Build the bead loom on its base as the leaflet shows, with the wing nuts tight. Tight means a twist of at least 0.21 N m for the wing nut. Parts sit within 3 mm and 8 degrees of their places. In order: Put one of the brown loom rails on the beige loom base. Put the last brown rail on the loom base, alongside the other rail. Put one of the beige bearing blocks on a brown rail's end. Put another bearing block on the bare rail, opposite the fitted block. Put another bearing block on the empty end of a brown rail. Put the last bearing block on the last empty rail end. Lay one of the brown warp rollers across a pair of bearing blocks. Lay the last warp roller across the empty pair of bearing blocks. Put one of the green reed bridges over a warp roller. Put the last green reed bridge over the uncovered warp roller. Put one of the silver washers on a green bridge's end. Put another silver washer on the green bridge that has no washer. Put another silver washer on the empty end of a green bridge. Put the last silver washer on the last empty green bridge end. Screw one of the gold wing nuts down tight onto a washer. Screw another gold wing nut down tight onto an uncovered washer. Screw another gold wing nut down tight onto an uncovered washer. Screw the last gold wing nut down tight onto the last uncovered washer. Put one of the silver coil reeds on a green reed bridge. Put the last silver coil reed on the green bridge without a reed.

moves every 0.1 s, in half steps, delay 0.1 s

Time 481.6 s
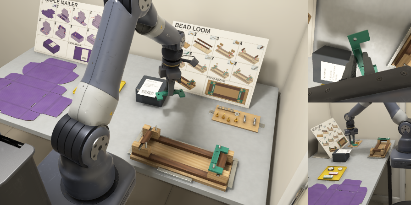C539 R520668472500600501513501401018e488555419

R475486426498592500500
R475490426500592500500
R477492424500592500500
R477496422498590500500
R475500422498590500500
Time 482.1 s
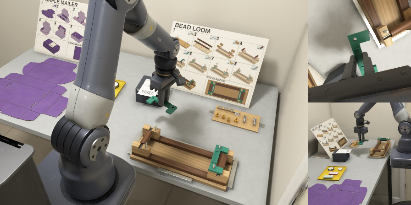C539 R514665451500600500433500426018e482545404

R473500418500592500500
R472498414500592500500
R472498410498590500500
R472504414498584500500
R475510422498570498500
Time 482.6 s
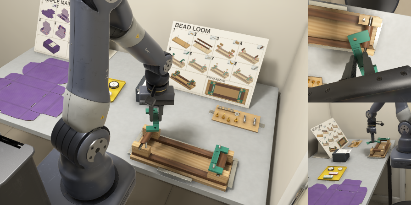C539 R506665428499600500400499503018e475539390

R481518442498552498500
R489526469500532500500
R497524488500516500500
R500512496
R500502500500502500500
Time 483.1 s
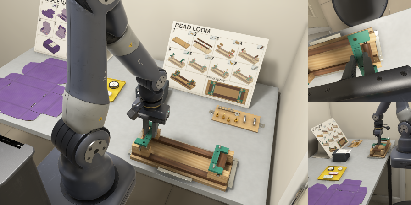C539 R502671417500600500408500538018e474539387

hold
hold
R502500502
R505500506
R505502510
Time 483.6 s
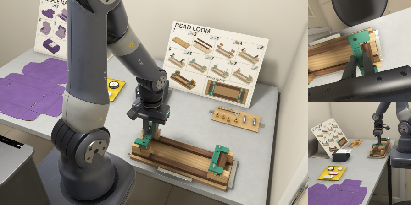C539 R503671418500600500408500539018e474539387

R505502510
R505502510
R505502510
R505502510
R503504506
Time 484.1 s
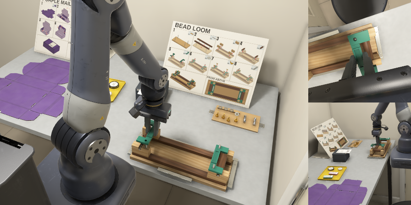C539 R504672421500600500408500539018e476539389

R500508500
R500510498
R502510498
R500512500
R500512500
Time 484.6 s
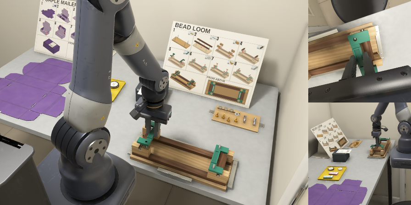C539 R504674421500600500408500539018e478540392

R500510500
R500510498
R500510500
R500510500
R500510500
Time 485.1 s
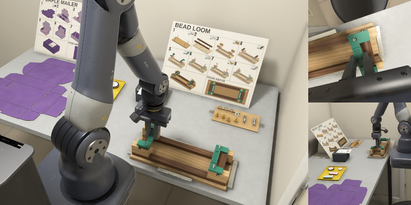C539 R504677421500600500408500539018e481542395

R500510498
hold
hold
R500504500498500500510
hold
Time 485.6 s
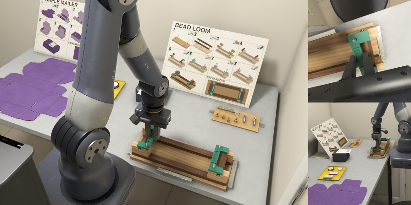C539 R504679421500600500408500539019e482542396

hold
hold
R502496498
R502476500500498500500
R511458507500494500500
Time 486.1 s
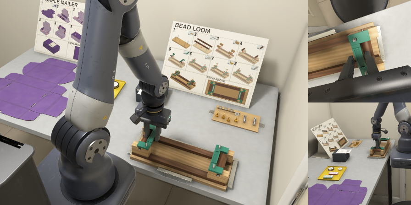C539 R504678421500600500408500538028e482542396

R535458527500482500500
R563472549500470500500
R584488567500458500500
R593498576500450500500
R597500578500444500500
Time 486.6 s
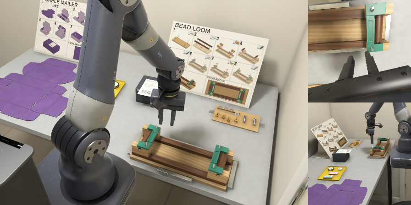C539 R519670433500600500401500513028e483543396

R597500578500440500500
R597500578500438500500
R597500578502436500500
R597498576502434500500
R597498578502434500500
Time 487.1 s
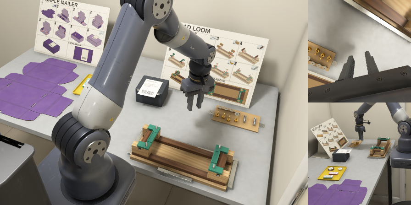C539 R546671455500600499410499455028e499554409

R595502578502438500500
R595508576502442498500
R589520568502450498500
R573532558500458500500
R552546541500466500500
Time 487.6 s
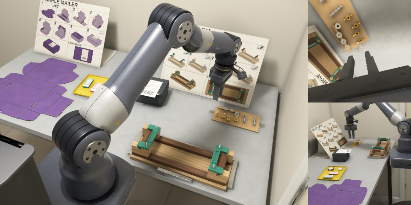C539 R571674475499600499446499416028e514575422

R532552525502476498500
R515546511502484498500
R504532504502492498500
R500516502
R500502500502498500500
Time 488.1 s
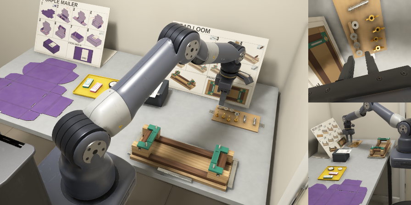C539 R578685480500600500461500408028e521591428

R500498498
R498498498500500500500
R498502498
R498512500
R498524500
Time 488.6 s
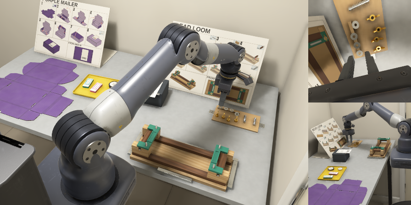C539 R578686480500600500462500407028e521591428

R496528500
R498526500
R498518500
R498512498
hold
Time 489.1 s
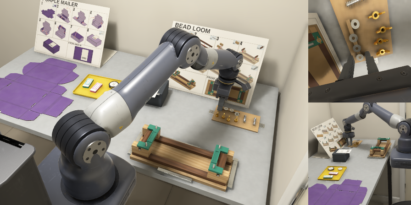C539 R577693480500600500462500408028e522595429

R500500498500500500472
hold
hold
hold
hold
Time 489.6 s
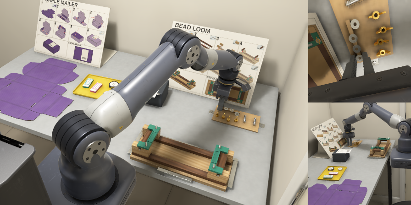C539 R577693480500600500462500408017e522595429

hold
R498492498
R498470498500496500500
R496444496500490500500
R483420487500476500500
R464410475500462500500
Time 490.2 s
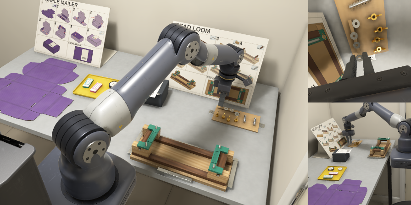C539 R577685480500600500467500405017e521591428

R436414456500450500500
R412428440500440500500
R399450431500434502500
R393472427498432502500
R389488426498428502500
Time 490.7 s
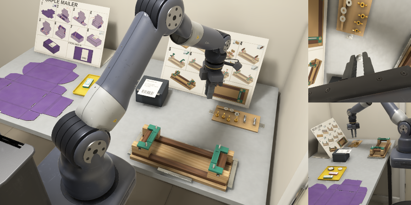C539 R556667466501600501520501402017e507564417

R387494424498428502500
R391498424500430502500
R391500424500432502500
R395500427500440500500
R402502435498448500500
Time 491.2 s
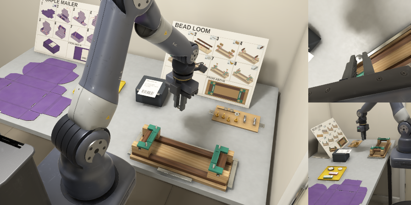C539 R526666445500600501576500435017e489547403

R419508445498460502500
R440514457500472502500
R463524473500482502500
R485526489500490500500
R496518496500494500500
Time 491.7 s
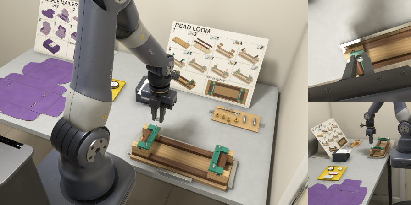C539 R509670434500600500592500460017e479541395

hold
hold
hold
R500502498
R497504494
R497506492
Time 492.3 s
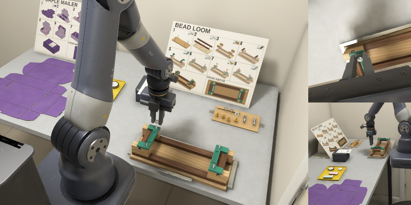C539 R508672433500600500592500462017e480542397

R497508492
R497510492
R497510494
R500510498
R500510500
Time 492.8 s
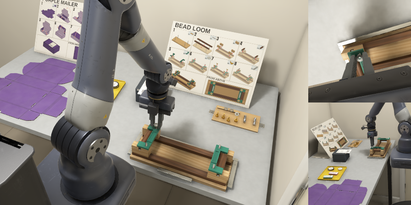C539 R508674432500600500592500462017e481543398

R500510500
R500510498
R500512498
R500512500
R500510500
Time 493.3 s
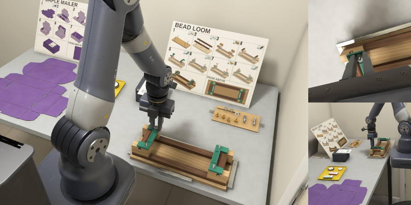C539 R508677432500600500592500462017e483544400

R500500500
hold
hold
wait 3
R500500500500500500510
R500500500498500500508
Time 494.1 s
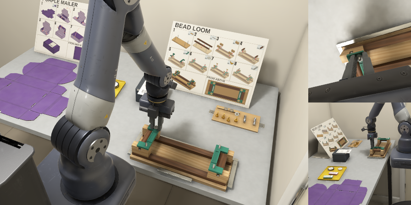C539 R508677432500600500592500462017e483544400

hold
R500500498500500500500
R502492500
R506472501500504500500
R519460510500512500503
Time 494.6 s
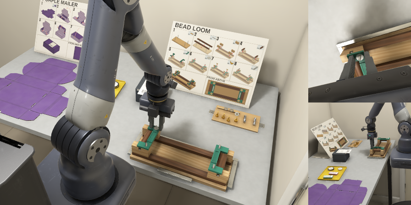C539 R508676432500600500592500461025e482544400

R551470530500524500500
R583484551500538500500
R602496563500552500500
R610500566500560500500
R613500568500566500500
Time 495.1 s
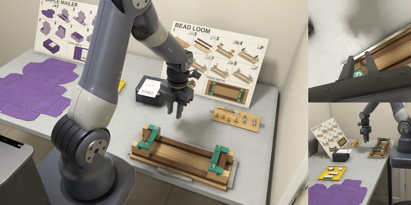C539 R527670444500600500574500432028e488546402

R612500566500570498500
R613500568500572498500
R613500568502572498500
R613500568502570498500
R610504566500568498500
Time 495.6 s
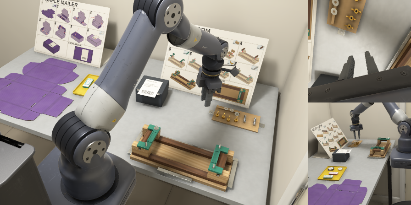C539 R558670463500600500516500401028e506561414

R602518563500560498500
R589534554502552498500
R564550538502540498500
R538556523502528498500
R515548511500516498500
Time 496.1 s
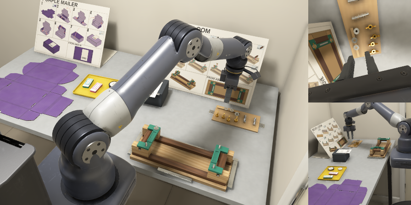C539 R582679477499600500468499405028e522587425

R504534504500510498500
hold
R498502498502500500500
hold
R500500498
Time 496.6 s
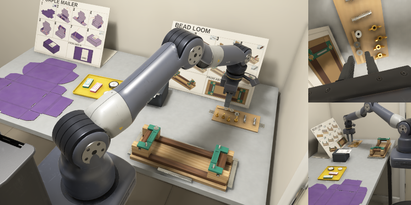C539 R583685478500600500462500408028e524594427

R500504500
R498514500
R496524500
R496528500
R498526498
